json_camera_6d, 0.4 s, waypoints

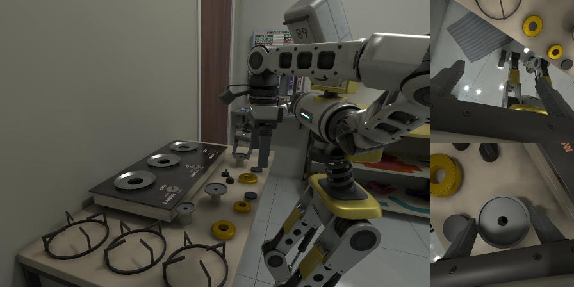R 133 60 1246, -30 95 -7, -79 -21 57, 77. L 104 22 571, -2 95 32, 2 -32 95, 110. Base. Camera 517, 2 -95 -32
{"right": {"position": [0.133, 0.060, 1.246], "rotation": [-0.527, -0.228, -0.819, -0.794, -0.210, 0.570], "gripper": 0.077}, "left": {"position": [0.104, 0.022, 0.571], "rotation": [-1.000, -0.020, 0.009, 0.015, -0.320, 0.947], "gripper": 0.110}, "base": [0.000, 0.000, 0.000]}

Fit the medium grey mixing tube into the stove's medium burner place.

{"right": {"position": [0.128, 0.030, 1.237], "rotation": [-0.527, -0.228, -0.819, -0.794, -0.210, 0.570], "gripper": 0.069}, "left": {"position": [0.104, 0.022, 0.571], "rotation": [-1.000, -0.020, 0.009, 0.015, -0.320, 0.947], "gripper": 0.110}, "base": [0.000, 0.000, 0.000]}
